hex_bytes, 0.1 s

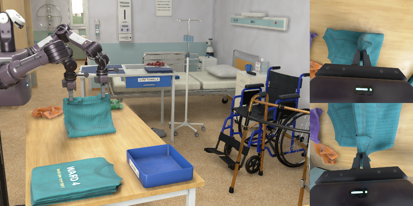R -475 492 1867, -9 97 24, 34 26 -91, 7. L -302 491 1935, 0 100 0, 35 0 -94, 8. Base. Camera 1530, 0 27 96, 100 0 0

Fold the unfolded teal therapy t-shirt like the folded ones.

80779A89D800800800F5D802777882800800800F5F800800800
